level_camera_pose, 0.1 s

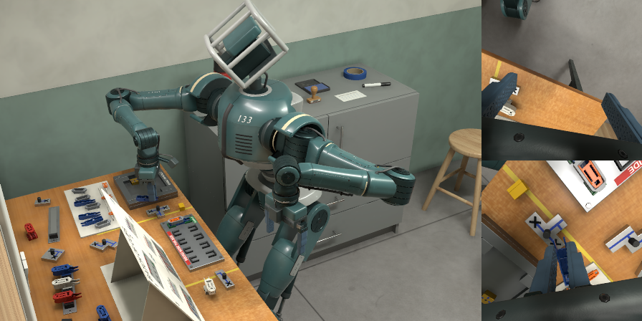R -311 1055 1604, 0 100 -1, -4 -1 -100, 14. L 94 965 1248, 0 100 0, 62 0 -78, 110. Base. Camera 1942, -1 50 86, 100 2 0
R422764651500600499496499400014 L524741562500600500562500422110 B500500500

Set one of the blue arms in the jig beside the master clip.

R436764642501600500525499403012
